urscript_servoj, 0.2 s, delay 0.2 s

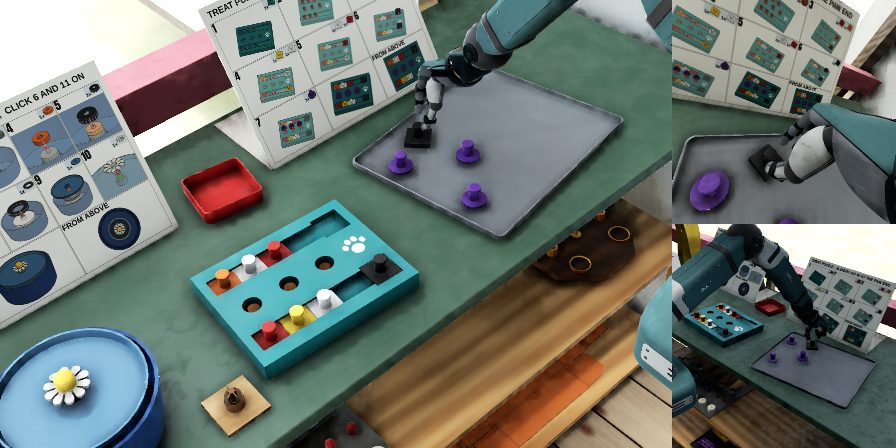R joints 2 53 87 0 28, 743 8 879, 12 28 -95, 91 -41 -1, 19, tips 15 23 124, 15 71 125, 6 43 74. Torso joints 663. Camera -222 764 1785, 63 -36 -68, -57 -82 -9
servoj([0.0314, 0.9231, 1.5230, -0.0060, 0.4963])
rq_move(205)
set_thumb([0.015, 0.023, 0.124])
set_index([0.015, 0.071, 0.125])
set_middle([0.006, 0.043, 0.074])
set_torso([0.663])

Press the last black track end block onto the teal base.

servoj([0.0349, 0.9321, 1.5147, -0.0120, 0.4918])
set_middle([0.006, 0.043, 0.073])
